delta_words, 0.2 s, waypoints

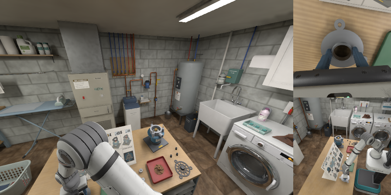R -382 740 291, -1 100 0, 84 0 54, 52. Base. Camera 779, 0 39 92, 100 0 0

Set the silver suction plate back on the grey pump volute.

R right 19 up 42 away 10 close 10 B500500500
